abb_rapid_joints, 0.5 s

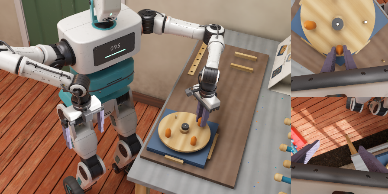R joints -22 128 28 125 120 -72 47, 350 -280 181, 0 0 -100, 0 100 0, 128. L joints 88 40 -86 92 -91 93 -47, 501 199 97, 0 0 -100, -99 16 0, 23. Torso joints 362. Base. Camera 1240 -733 1312, -56 47 -68, 61 79 4
T_ROB_R: MoveAbsJ [-21.9,128.2,28.5,125.2,120.4,-71.6,46.9], vmax, fine, tool0;
T_ROB_R: g_MoveTo 128.0;
T_ROB_L: MoveAbsJ [88.3,39.6,-85.8,91.7,-90.9,93.1,-47.0], vmax, fine, tool0;
T_ROB_L: g_MoveTo 23.0;
Set_torso [361.5];
Set_base [0.0,0.0,0.0];

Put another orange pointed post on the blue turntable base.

T_ROB_L: MoveAbsJ [87.8,39.6,-86.0,91.7,-91.4,92.6,-47.0], vmax, fine, tool0;
T_ROB_L: g_MoveTo 36.0;
Set_base [-0.1,0.0,0.0];
